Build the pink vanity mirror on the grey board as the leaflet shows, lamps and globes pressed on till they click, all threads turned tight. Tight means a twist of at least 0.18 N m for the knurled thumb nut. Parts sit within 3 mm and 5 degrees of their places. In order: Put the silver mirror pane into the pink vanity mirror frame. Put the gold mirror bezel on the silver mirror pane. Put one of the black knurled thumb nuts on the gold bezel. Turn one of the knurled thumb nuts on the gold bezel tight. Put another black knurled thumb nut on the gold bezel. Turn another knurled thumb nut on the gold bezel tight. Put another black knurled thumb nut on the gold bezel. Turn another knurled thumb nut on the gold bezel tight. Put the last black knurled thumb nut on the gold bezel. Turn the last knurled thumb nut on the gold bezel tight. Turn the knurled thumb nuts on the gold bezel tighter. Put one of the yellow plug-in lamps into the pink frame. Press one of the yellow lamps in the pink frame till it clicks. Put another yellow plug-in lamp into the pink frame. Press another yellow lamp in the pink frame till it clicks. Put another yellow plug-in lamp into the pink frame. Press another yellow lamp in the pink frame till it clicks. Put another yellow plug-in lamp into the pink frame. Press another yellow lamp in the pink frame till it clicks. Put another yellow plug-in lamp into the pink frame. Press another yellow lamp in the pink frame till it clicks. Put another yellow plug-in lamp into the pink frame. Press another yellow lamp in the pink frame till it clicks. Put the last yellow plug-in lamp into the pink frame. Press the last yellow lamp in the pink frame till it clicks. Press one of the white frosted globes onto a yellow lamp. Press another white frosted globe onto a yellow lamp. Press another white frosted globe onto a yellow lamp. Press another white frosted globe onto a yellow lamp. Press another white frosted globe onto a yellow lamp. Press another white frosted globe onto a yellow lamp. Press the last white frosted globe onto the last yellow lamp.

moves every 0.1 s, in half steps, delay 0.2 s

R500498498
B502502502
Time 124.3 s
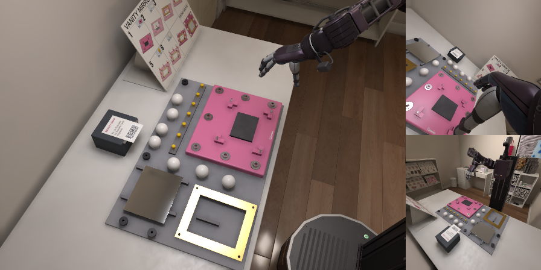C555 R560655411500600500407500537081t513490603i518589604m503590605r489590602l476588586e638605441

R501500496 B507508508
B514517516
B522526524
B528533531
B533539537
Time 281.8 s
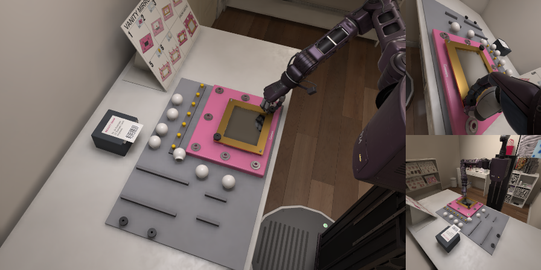C555 R572718436510599503403511477020t511523604i520555605m506555605r492535548l482534544e640636467

R500500500500598500500
R498498500502572500500
R498498500502534500500t504512497i500495499r500501499l500501499
hold
hold
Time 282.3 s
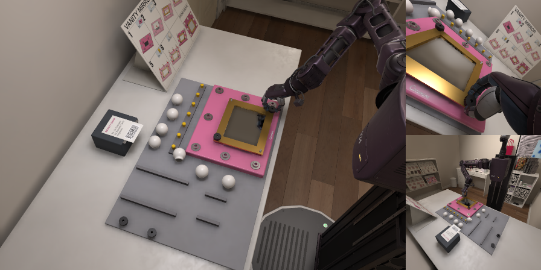C555 R572717436509599495412510546020t511523604i520555605m506555605r492535548l482534544e634639467

Rt503511497i499496499m499495499
R498498498t501505499i499498500m500498500
Rt499500500i500501500m500501500
R498500498500492498500t500497500i500503500m501503500
R498500498500458498500t500497500i500504500m500504500
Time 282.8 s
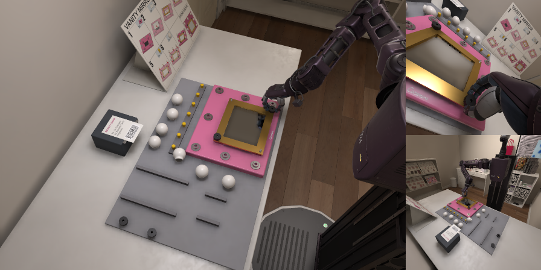C555 R572717436509600495413510548020t512522604i520556606m505555606r492536547l482535543e633639467

R500500498500422498500i500503500m500503500
R502500498500408500500
R500500498500410500500r500500501l500500501
R498500498500414500500r500497503l500499504
R498500498500420502500t501500500r500498505
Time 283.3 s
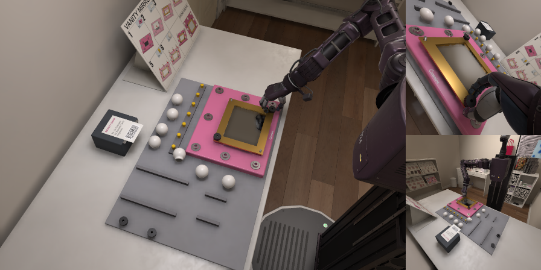C555 R572718436511599501401511496027t512519605i520559605m505559606r492536547l482535543e639637467

R498500498500422502500r500499503l500499502
R500500498500420500500r500500502l501498503
R500498498500420500500r500500502l501499503
R499498496498414500500e454496506
R501500496498404500500r500500502
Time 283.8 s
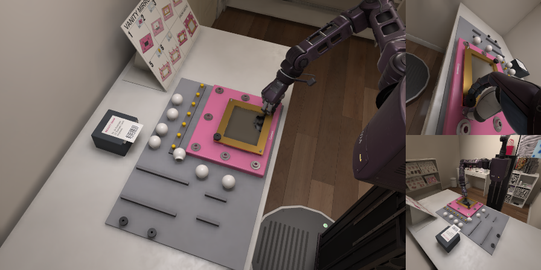C555 R572718436508599508424511435028t513519605i520559605m505559605r492534551l482533547e637636467

R501500496500398500500r500500502l500500501
R501500496500396500500
R501498496500396500500
R501498496500396500500r500500501e430498493
R502500498502396498500
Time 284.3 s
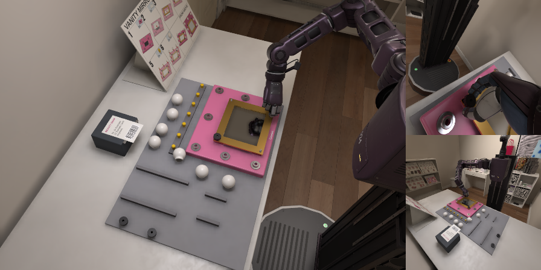C555 R572718436498599510510510401028t513519605i520559605m505559605r492533555l482532550e623637467

R500500500502396498500
R502500498502396500500e440494485
R502500498502396500500e440482483
R502500500502396500500e437468480
R500500500500398500500e441468479
